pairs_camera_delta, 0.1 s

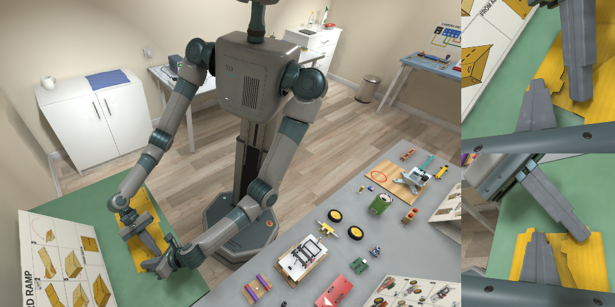R -299 406 940, 57 81 12, -80 58 -16, 0. L -340 441 906, -81 35 46, 32 -40 86, 0. Base. Camera 1774, 4 -74 -68

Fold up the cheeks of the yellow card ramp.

R: position x=-1 y=+4 z=+2 rotation rx=+0.2 ry=-0.1 rz=+0.3 | L: position x=+14 y=-6 z=-7 rotation rx=-0.1 ry=+1.9 rz=+0.9 | base forward=+0 left=+0 turn_left=+0.0
